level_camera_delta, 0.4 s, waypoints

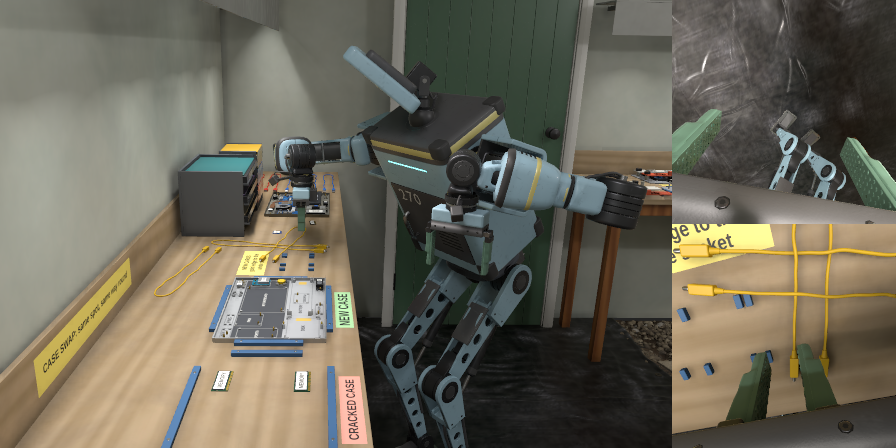R -95 506 1703, 0 100 -1, -2 1 100, 26. L 266 439 1206, 0 100 0, -86 0 51, 110. Base. Camera 591, 0 28 96, 100 -1 0

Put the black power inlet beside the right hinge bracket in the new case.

R467495647500501500500 L500500500500500500500 B500500500
